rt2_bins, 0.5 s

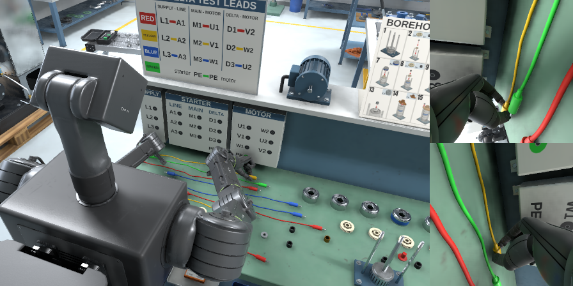R 677 -145 11, 5 -64 -77, 100 4 4, 1, tips 12 29 104, 13 50 106, 6 37 55, -8 33 50, -18 33 45. L 671 304 10, 2 64 -77, -100 -1 -4, 3, tips 11 -28 104, 13 -49 104, 6 -38 52, -8 -34 48, -18 -34 43. Base. Camera -260 -311 889, 75 25 -61, 33 -94 2

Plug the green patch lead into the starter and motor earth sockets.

0 88 123 168 130 107 129 255 128 128 128 128 129 128 128 129 126 128 129 127 129 129 127 88 117 168 128 109 130 255 128 128 128 128 127 128 128 128 128 127 127 127 128 127 127 128 128 128
